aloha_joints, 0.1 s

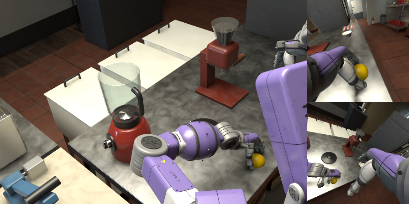R joints 145 25 -67 92 -98 110 -116, 482 -50 409, 0 0 -100, 100 0 0, 96, tips 15 -12 123, 21 106 124, 4 106 125, -13 107 122. L joints -65 147 72 97 76 -29 45, 534 -24 18, -15 -31 -94, -83 56 -5, 73, tips 15 -2 125, 21 -90 125, 4 -90 126, -12 -91 121. Torso joints 429. Camera -298 280 977, 78 4 -62, -2 -100 -9
[-1.126, 2.560, 1.263, 1.701, 1.321, -0.509, 0.784, 0.76, 0.015, -0.002, 0.125, 0.021, -0.090, 0.125, 0.004, -0.090, 0.126, -0.012, -0.091, 0.121, 2.525, 0.430, -1.167, 1.604, -1.702, 1.914, -2.018, 1.00, 0.015, -0.012, 0.123, 0.021, 0.106, 0.124, 0.004, 0.106, 0.125, -0.013, 0.107, 0.122, 0.429]

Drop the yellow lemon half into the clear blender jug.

[-1.127, 2.562, 1.263, 1.698, 1.328, -0.509, 0.779, 0.55, 0.015, -0.013, 0.125, 0.021, -0.078, 0.125, 0.004, -0.078, 0.126, -0.012, -0.079, 0.121, 2.525, 0.430, -1.167, 1.604, -1.703, 1.913, -2.019, 1.00, 0.015, -0.012, 0.123, 0.021, 0.106, 0.124, 0.004, 0.106, 0.125, -0.013, 0.107, 0.122, 0.429]
